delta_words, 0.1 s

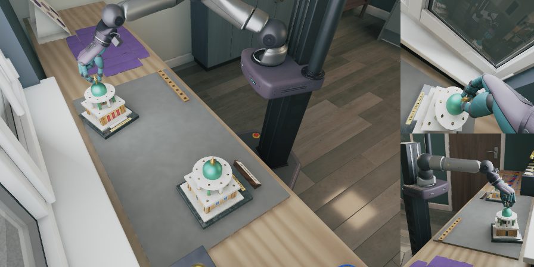R -395 594 846, -5 100 -1, -86 -4 -51, 7, tips 16 36 125, 24 58 125, 6 56 125, -10 41 60, -21 40 54. Base. Camera 798, 0 73 69, 100 1 0

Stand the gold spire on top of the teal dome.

R down 7 close 7t500505499i499499500m500497499r500500500l500500500
